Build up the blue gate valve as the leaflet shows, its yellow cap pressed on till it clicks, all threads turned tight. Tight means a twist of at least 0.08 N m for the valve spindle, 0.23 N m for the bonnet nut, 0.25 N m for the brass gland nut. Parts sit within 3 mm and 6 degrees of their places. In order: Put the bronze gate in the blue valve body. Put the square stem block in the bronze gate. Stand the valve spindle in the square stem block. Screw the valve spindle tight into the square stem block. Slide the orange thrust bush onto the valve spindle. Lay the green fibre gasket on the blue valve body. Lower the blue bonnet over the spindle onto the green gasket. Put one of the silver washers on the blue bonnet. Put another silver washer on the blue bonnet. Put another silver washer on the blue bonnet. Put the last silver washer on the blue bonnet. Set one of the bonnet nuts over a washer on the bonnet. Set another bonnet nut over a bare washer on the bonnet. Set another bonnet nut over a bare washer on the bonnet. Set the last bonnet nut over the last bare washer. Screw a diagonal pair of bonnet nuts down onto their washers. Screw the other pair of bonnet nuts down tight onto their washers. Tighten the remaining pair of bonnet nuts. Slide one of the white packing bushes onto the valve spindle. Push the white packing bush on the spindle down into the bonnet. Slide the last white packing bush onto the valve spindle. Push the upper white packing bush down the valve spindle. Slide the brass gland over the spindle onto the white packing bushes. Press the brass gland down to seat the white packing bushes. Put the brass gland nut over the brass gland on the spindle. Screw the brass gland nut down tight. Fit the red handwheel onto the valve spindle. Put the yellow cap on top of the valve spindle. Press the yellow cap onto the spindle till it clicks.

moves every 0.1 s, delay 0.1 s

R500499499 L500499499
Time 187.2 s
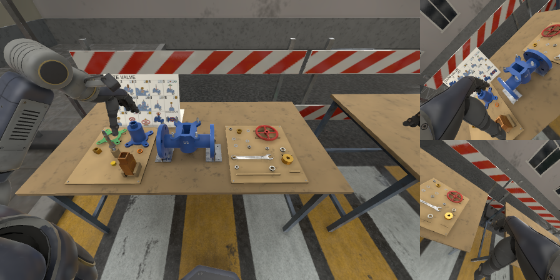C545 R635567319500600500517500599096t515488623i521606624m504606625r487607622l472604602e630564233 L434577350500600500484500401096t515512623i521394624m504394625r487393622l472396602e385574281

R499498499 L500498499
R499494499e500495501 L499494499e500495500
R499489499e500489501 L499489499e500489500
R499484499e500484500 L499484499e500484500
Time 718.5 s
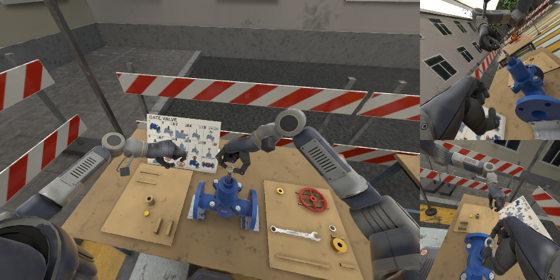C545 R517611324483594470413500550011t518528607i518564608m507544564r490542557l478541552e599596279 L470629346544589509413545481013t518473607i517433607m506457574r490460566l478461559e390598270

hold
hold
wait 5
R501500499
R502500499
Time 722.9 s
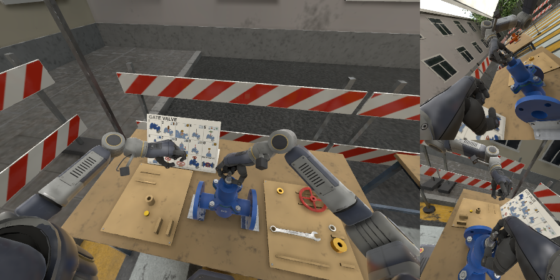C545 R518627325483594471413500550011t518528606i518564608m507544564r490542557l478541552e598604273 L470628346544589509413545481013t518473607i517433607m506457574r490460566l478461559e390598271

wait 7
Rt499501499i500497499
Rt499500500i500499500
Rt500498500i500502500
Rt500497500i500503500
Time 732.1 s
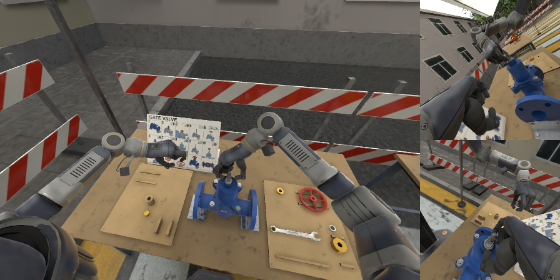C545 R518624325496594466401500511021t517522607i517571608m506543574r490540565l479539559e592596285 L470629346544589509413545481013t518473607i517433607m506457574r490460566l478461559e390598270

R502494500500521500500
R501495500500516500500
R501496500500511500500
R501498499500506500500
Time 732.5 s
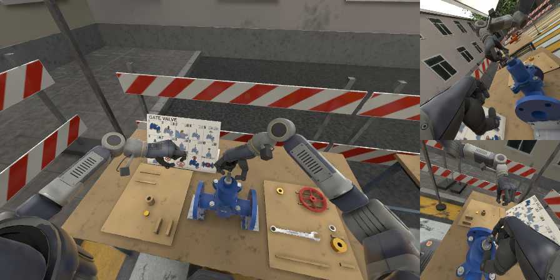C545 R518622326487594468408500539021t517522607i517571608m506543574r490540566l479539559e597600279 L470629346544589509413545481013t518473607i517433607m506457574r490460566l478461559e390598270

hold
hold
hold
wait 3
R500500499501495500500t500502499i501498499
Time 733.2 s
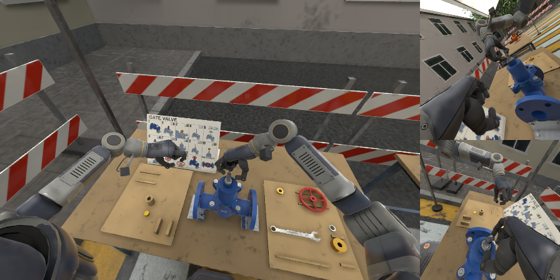C545 R518622326486594469409500542021t517522607i517571608m506543574r490540566l479539559e597600278 L470629346544589509413545481013t518473607i517433607m506457574r490460566l478461559e390598270

R500501499501489500500t500506498i501495498m500500498r500500498l500501499
R499501498500484500500t500503499i500498499m500501500r499500500l501500500
R499502498500480500500t500500501i500501501m500500501l500500501e490488517
R499502498500477500500t500498501r500500501
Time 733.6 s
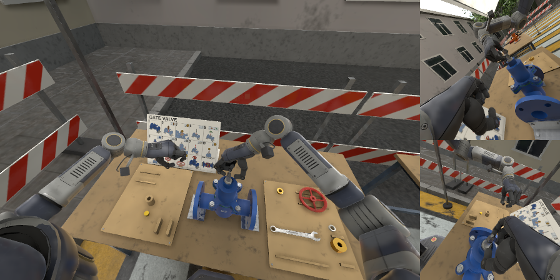C545 R518623325492594467403500524015t517525606i517568607m506544573r490540565l479539559e595599281 L470629346544589509413545481013t518473607i517433607m506457574r490460566l478461559e390598270

R499502498500477500500i500501501
R498501498500481500500
R499502498500486500500
R501505497500491500500
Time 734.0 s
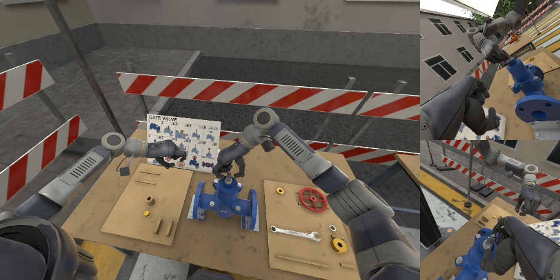C545 R518624325503594466400500492018t517524607i517570608m506543574r490540566l478539560e589594288 L470628346544589509413545481013t518473607i517433607m506457574r490460566l478461559e390598270

R502507496500495500500
R502506497
R501504498
R501503498
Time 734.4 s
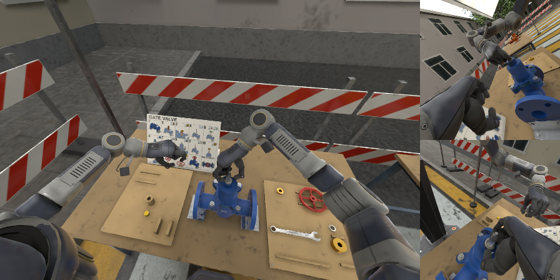C545 R518626325505594466401500486018t517524607i517570608m506543574r490540566l478539560e587594290 L470628346544589509413545481013t518473607i517433607m506457574r490460566l478461559e390598270

R502502499
R503501499
R503500499
R503500499
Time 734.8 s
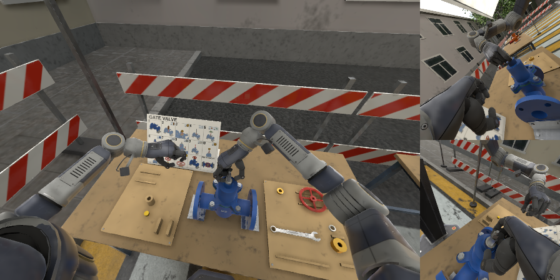C545 R519627324505594466401500486018t517524607i517570608m506543574r490540566l478539560e587594289 L470628346544589509413545481013t518473607i517433607m506457574r490460566l478461559e390598270

R503500499
R503500499
R503500499
hold
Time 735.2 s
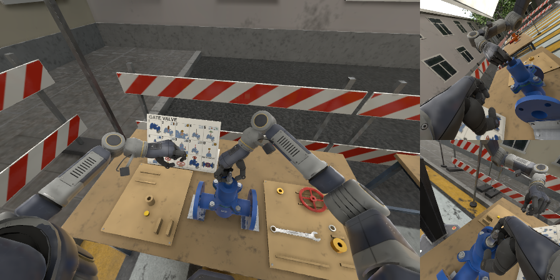C545 R520627325505594466401500486018t517524607i517571608m506543574r490540566l478539560e588595289 L470628346544589509413545481013t518473607i517433607m506457574r490460566l478461559e390598270

hold
Ri500499499
hold
hold
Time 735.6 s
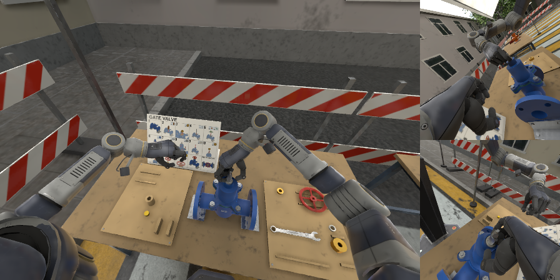C545 R520627325505594466401500486019t517524607i517571608m506543574r490540566l478539560e588595289 L470628346544589509413545481013t518473607i517433607m506457574r490460566l478461559e390598270

R501500499i500498500
hold
hold
Ri500497499
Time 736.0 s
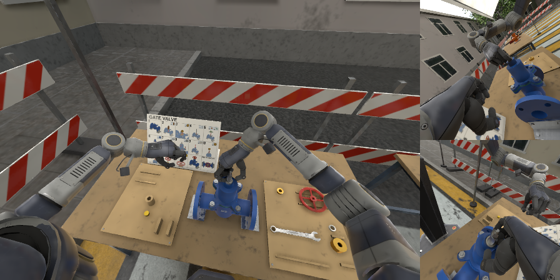C545 R520628325505594466401500486019t517523607i517571608m506543574r490540566l478539560e588595289 L470628346544589509413545481013t518473607i517433607m506457574r490460566l478461559e390598270

R500500499t500499500i500499499
R498499498
R497498498
R497496498i500501500
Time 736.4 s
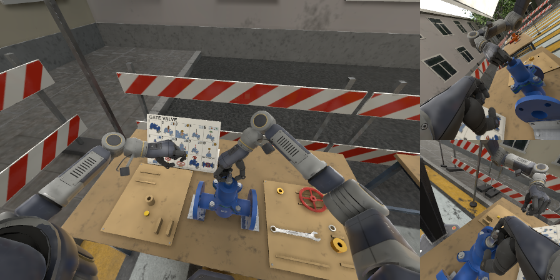C545 R519627324505594466401500486019t517523607i517570607m506543574r490540566l478539560e587595289 L470628346544589509413545481013t518473607i517433607m506457574r490460566l478461559e390598270

R499495498500503500500e503497500
R500496499500508500500i500501501e507499496
R501496500500514500500
R502495500500519501500
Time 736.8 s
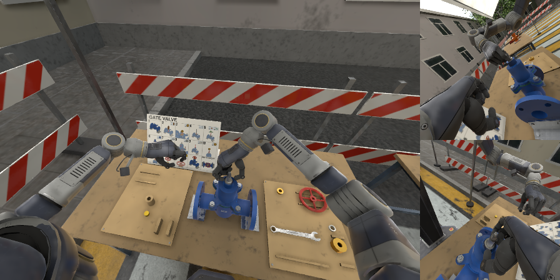C545 R518626325502594466400501495019t517523607i517571608m506543574r490540566l478539560e589594288 L470629346544589509413545481013t518473607i517433607m506457574r490460566l478461559e390598270

R502494500501522501500
R502493500500524500500
R502494500500521500500
R501496499500516500500e510504489
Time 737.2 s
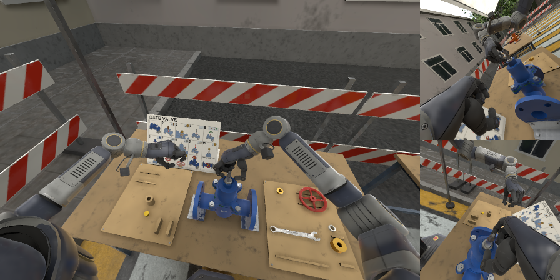C545 R518624325490594467404500528020t517523607i517571608m506543574r490540566l478539560e594599281 L470629346544589509413545481013t518473607i517433607m506457574r490460566l478461559e390598270

R500497499500511500500
R500498499500506500500
hold
R501500499500501500500
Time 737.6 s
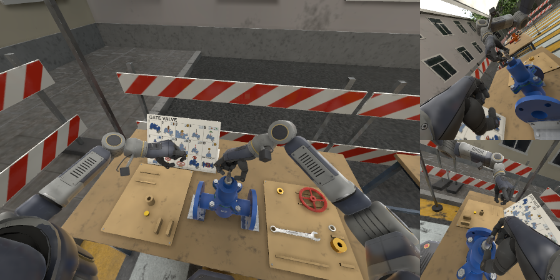C545 R518623325486594469409500542020t517523607i517571608m506543574r490540566l478539560e598600278 L470629346544589509413545481013t518473607i517433607m506457574r490460566l478461559e390598270

hold
hold
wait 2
R500500499500494500500t500501500i500499500
R500500498500488500500t500509497i501491496m500500498r500500499l501500499
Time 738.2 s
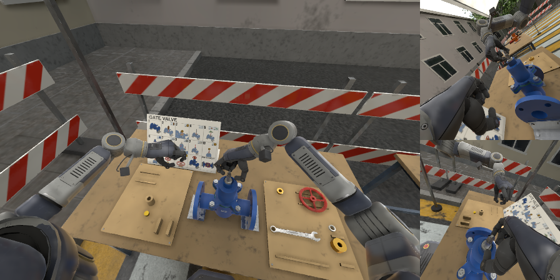C545 R518623326486594469409500542020t517523607i517571608m506543574r490540566l478539560e598600277 L470629346544589509413545481013t518473607i517433607m506457574r490460566l478461559e390598270

R500501498501482500500t500503500i500497500m500501500r500500501l501500500
R499502498501477500500t500508498i501493498m500500499r500500499l500500499
R499502498500475500500t502517493i503485493m500500497r500500498l500500498
R499502497500476500500t500499500i500498500m500500501r499500500l500501500
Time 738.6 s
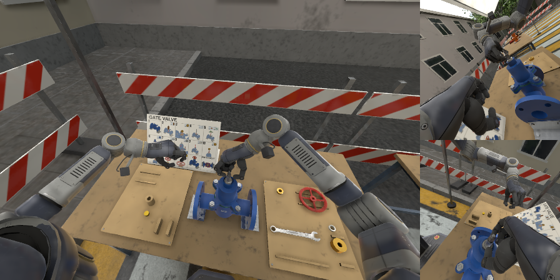C545 R518623325494594467401500517011t517528606i518566607m506544574r490540566l479539559e593597283 L470629346544589509413545481013t518473607i517433607m506457574r490460566l478461559e390598270

R499502497500480500500t500494502i499506503r500500501l500500501e486488516
R500502496500485500500t499492503i498507504m500500502
R501501497500491500500t500496502i499504502
R501500499500496500500t500499500i500501500
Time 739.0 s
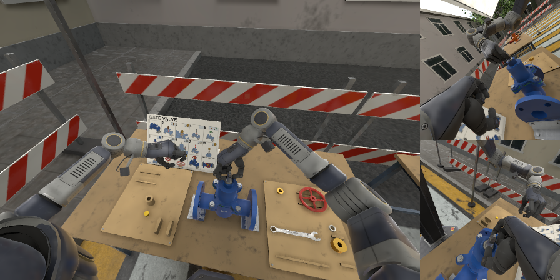C545 R518624324505594466401500486012t517528606i517566608m506544574r490540566l478539559e588593290 L470629346544589509413545481013t518473607i517433607m506457574r490460566l478461559e390598270

Rt500501500
R501501499
hold
hold
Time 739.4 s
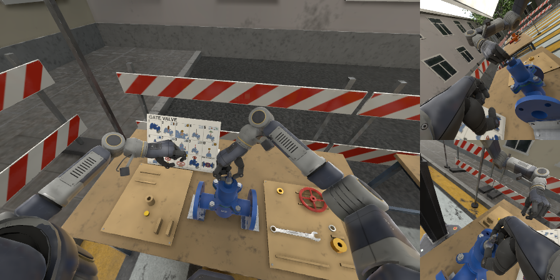C545 R518625324506594466402500482013t517527606i517567608m506543574r490540566l478539560e587592290 L470629346544589509413545481013t518473607i517433607m506457574r490460566l478461559e390598270

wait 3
Rt500501500i500499500
Rt501508497i501492497m500500499r500500499l501500499
R500500498t500503500i500497500m499500500r500500501l501500500
Rt501507497i501493497m500500499r500500499l500500499
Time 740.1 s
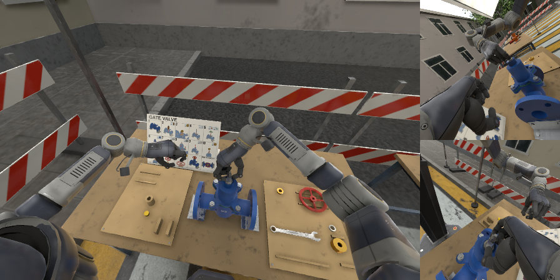C545 R518625324506594466402500483007t518531605i518563606m506543574r490540565l479539559e587592290 L470629346544589509413545481013t518473607i517433607m506457574r490460566l478461559e390598270

Rt502517492i503484492m500500497r500500498l500500498
Rt503525485i505478485r500500497
Rt502521488i503482488m500500497r500500497l501501497
Rt501518490i502483490m500500497r500500497
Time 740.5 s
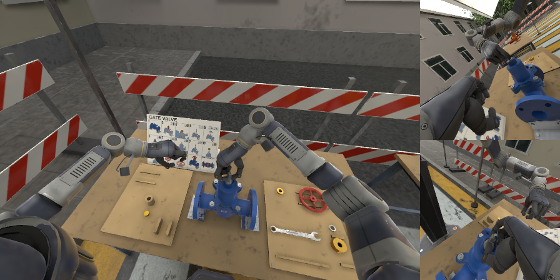C545 R518625324506594466401500483003t518534606i519561607m506543571r490540563l479539557e587593290 L470629346544589509413545481013t518473607i517433607m506457574r490460566l478461559e390598270

Rt501513493i502486493m500500497r500500497l501501498
R500502498t501509495i501490495m500500497r500500497l500500498
R500504498t500504497i500495497m500500497r500500497l500500498
R500504498t499502499i499497499m500500497l500500498
